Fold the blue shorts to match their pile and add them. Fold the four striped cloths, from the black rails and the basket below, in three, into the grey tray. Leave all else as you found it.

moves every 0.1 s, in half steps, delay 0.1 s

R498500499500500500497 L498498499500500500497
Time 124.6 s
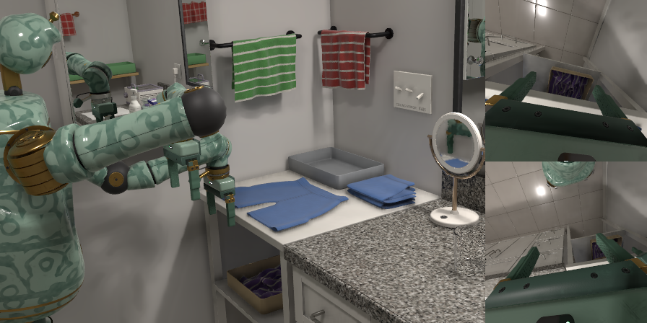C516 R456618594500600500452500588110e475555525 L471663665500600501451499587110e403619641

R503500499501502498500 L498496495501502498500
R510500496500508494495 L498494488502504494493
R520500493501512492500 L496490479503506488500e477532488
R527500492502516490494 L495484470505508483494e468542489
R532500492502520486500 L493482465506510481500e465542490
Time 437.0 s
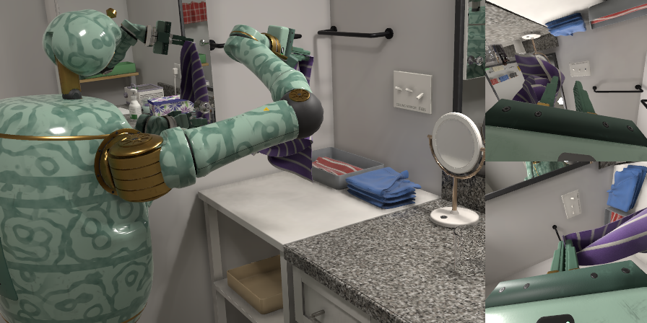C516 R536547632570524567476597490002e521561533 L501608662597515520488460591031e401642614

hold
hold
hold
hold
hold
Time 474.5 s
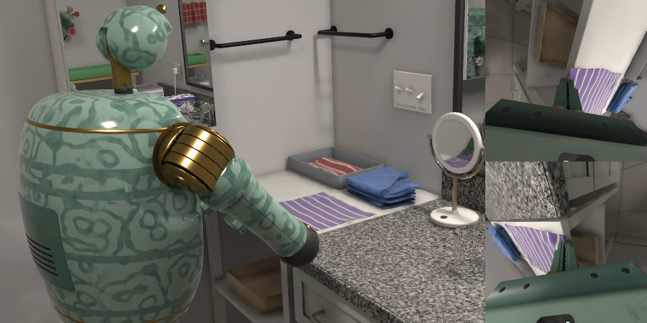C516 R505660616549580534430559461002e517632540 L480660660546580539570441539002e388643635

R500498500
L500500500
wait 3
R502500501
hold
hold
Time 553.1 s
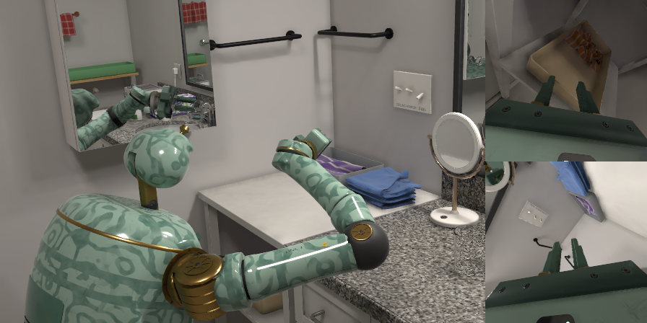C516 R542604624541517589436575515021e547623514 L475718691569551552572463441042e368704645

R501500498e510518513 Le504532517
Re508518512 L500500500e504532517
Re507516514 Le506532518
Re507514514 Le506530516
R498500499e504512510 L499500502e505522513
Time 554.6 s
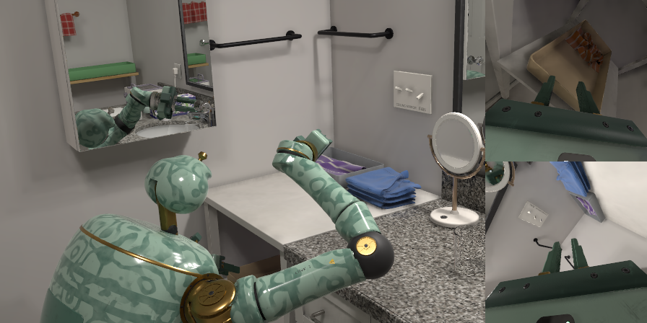C516 R543605624541517589436575515021e550630519 L475718691569550552572463441042e370717652

L530504526502502505500
L539504531503502508500
L546504534505504509500
L547506537504504510500
L547508539502504510500e556498521
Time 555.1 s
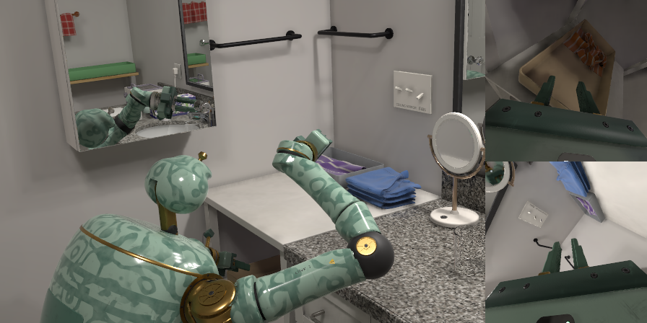C516 R543605624541517589436575515021e550630519 L484720698567553552572469438042e380717659

L547508539503504508500
L547508537505504509500
L547508537505504509500
L548510540505504509500
L546510541504502510500
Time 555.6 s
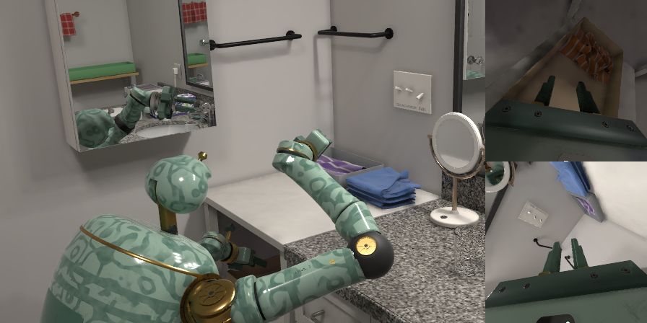C516 R543605624542517589436575515021e550630519 L498722709564557552573478435042e395715665

L547510539502502512500
L546512536498504514500
L546516536498504516500e567478511
L545516538498504514500
L544516536498504514500
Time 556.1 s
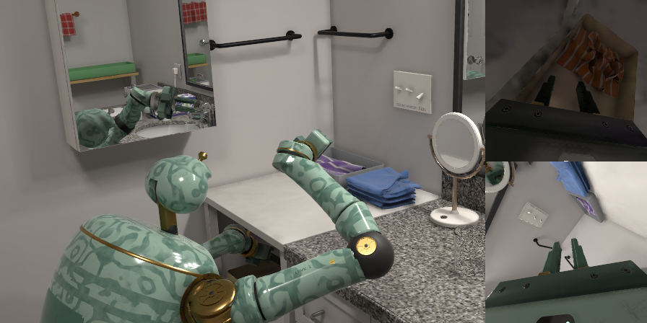C516 R543605624542517589436575515021e550630519 L510726720558564551573488433042e412709669

L536514532499502513500
L529512525498502510500
L521508517499502508500
L511502509
hold
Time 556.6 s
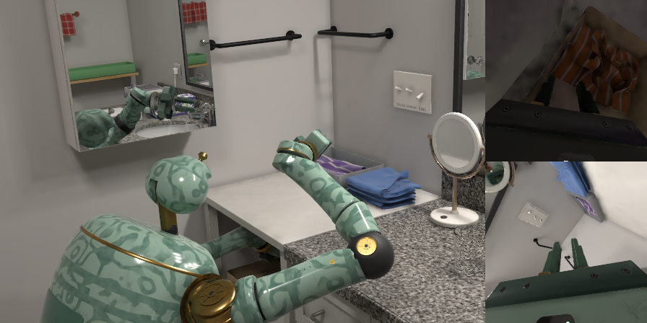C516 R543605624541517589436575515021e550630519 L520730729551571548572495431042e427701671

hold
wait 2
L501502503
L507504505502500501500
L510506506504502502500
L513508510504504502500
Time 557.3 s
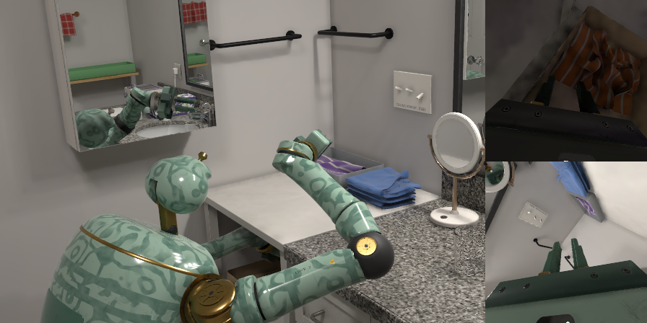C516 R543605624541517589436575515021e550630519 L521731730551571549572495431042e429700671

L514510512503502503500
L514512512503502503500
L515512511504502502500
L513514510
L511514509502502501500
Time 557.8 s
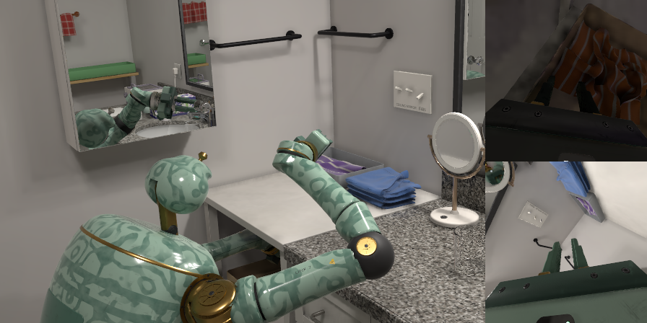C516 R543605624541517589436575515021e551630519 L525734733550571549571499429042e434697670

L510514508
L508510506
L505506504
hold
hold
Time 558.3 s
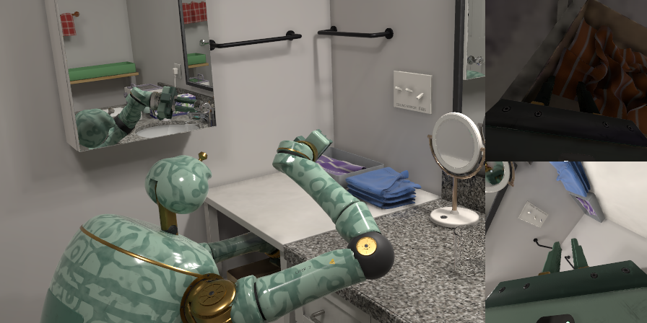C516 R543605624541517589436575515021e550630519 L528738735550571549570500429042e439694669

hold
hold
L500500500
L500502500
L501502498
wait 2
L498502499500500500495
hold
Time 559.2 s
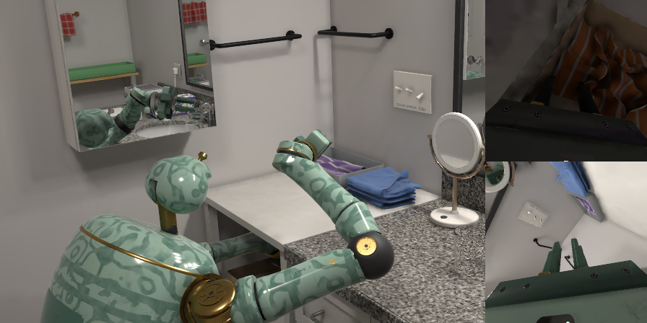C516 R543605624541517589436575515021e550630519 L528738735550571550570500429042e439694669

hold
hold
L498502499500500500496
hold
L500502500500500500497
